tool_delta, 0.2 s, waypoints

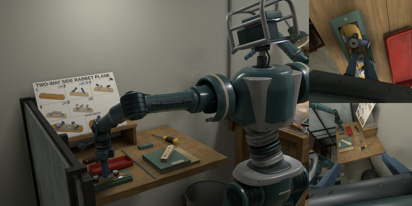R 450 259 1781, -79 58 -22, -36 -14 92, 110. L -242 665 1274, 1 100 0, 3 0 100, 19. Base. Camera 714, -1 27 96, 100 5 0

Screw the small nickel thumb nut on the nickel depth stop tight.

L500500500500500554481 B500500500
